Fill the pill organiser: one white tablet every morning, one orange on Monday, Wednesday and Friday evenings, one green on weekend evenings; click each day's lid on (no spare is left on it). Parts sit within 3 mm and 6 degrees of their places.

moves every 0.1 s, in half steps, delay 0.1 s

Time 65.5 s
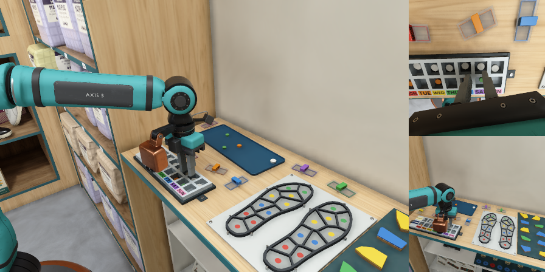C527 R483621435500600500574500433022

R565492609
R565494609
R567498610
R567500610
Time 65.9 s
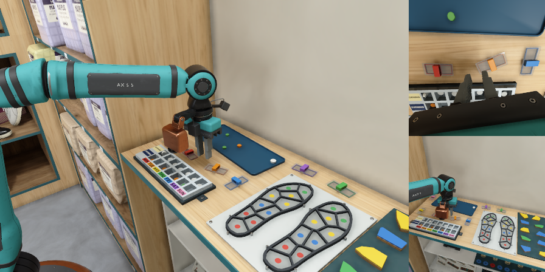C527 R495620454500600499574500433022

R563506605
R559510597
R547514576
R531516551
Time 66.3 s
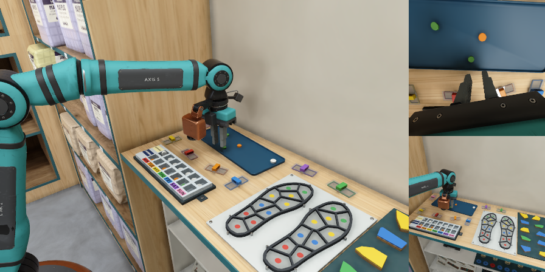C527 R507622472500600499574500433022

R514514525
R503508509
hold
hold
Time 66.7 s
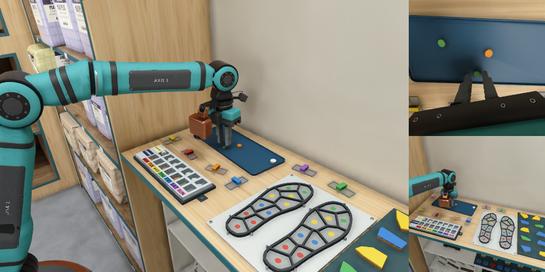C527 R509624475500600500574500433022

hold
R498506499
R498514499
R498518499
R497516500
